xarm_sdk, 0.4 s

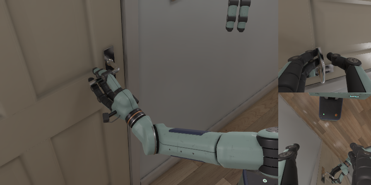R 523 -97 1241, 0 0 -100, 0 100 0, 152, tips 0 -92 177, 15 90 178, -15 90 178. L 920 5 1032, 70 -67 22, -16 15 97, 16, tips 0 18 176, 15 -22 179, -15 -19 178. Camera 710 764 1721, 7 -71 -70, -100 -9 -1
right.set_servo_cartesian([522.9, -97.1, 1240.5, 179.9, 0.0, -180.0])
right.set_gripper_position(850)
right.move_thumb(0.0, -91.7, 176.7)
right.move_index(15.2, 90.1, 178.2)
right.move_middle(-15.2, 90.1, 178.2)
left.set_servo_cartesian([920.5, 4.9, 1032.3, 77.1, 0.0, 46.3])
left.set_gripper_position(88)
left.move_thumb(0.0, 18.0, 175.9)
left.move_index(15.2, -21.8, 179.1)
left.move_middle(-15.2, -18.7, 178.4)

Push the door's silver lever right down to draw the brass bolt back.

right.set_servo_cartesian([522.8, -97.3, 1240.3, 179.9, 0.0, -180.0])
left.set_servo_cartesian([912.8, 14.1, 1032.8, 76.9, -0.2, 46.0])
left.set_gripper_position(30)
left.move_thumb(0.0, 19.4, 176.4)
left.move_index(15.2, -14.1, 177.0)
left.move_middle(-15.2, -17.3, 177.8)
